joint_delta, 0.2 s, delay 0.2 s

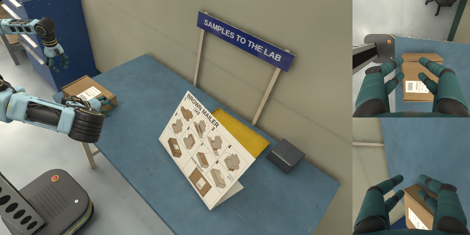R joints 72 62 -119 131 -6 -68 -74, 452 -209 121, 79 -1 -62, -62 1 -79, 29, tips 18 -23 131, 19 23 131, -19 23 131, -19 -23 131. L joints 63 44 -69 110 73 -98 -119, 440 156 186, 0 0 -100, 100 -1 0, 30, tips 19 23 131, 19 -23 131, -19 -23 131, -19 23 131. Torso joints 773. Base. Camera 6 -945 956, 55 40 -73, 64 -77 6

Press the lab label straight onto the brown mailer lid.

done
